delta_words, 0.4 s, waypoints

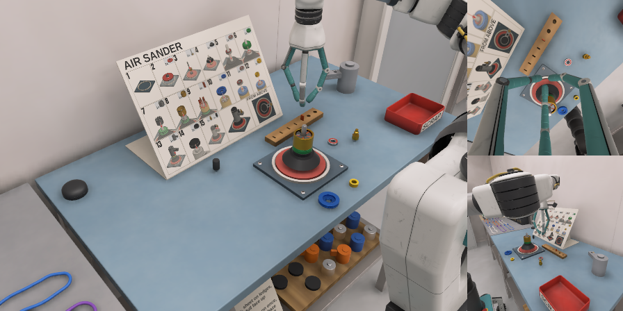R 171 567 945, 4 100 -1, 74 -4 -67, 16, tips 0 -15 199, 13 7 199, -13 7 199. Base. Camera 705, -1 62 79, 100 1 0

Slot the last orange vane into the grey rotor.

R right 15 down 30 away 58 ccw 38 tipleft 2 open 1i500500500m500500500
